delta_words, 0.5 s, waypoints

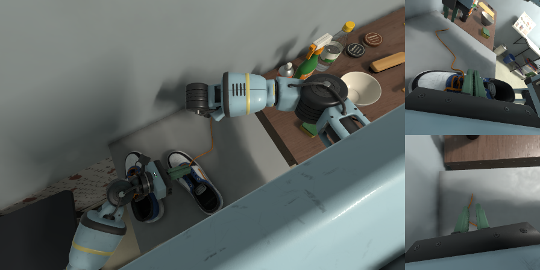R 2 662 335, 33 91 26, 61 0 -79, 16. L -126 629 105, 80 48 36, 54 -32 -78, 2. Base. Camera 744, -11 94 33, 99 11 0

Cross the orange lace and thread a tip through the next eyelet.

R left 8 down 50 away 19 tipaway 1 cw 20 tipright 1 L right 0 close 2
